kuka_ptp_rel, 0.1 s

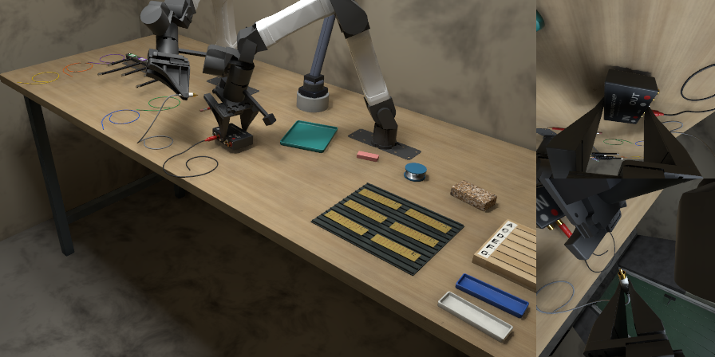R joints 20 9 105 18 67 53, 454 -53 158, 52 60 -61, 15 64 75, 10. L joints 43 23 95 47 75 -54, 349 12 41, 0 -37 -93, 99 -15 6, 64. Camera 1233 949 685, -63 -58 -52, -68 73 1

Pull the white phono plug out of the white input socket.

R: GRIP(0.0)
L: PTP_REL {A1 0.00, A2 0.05, A3 0.04, A4 -0.03, A5 0.00, A6 0.00}
L: GRIP(54.4)
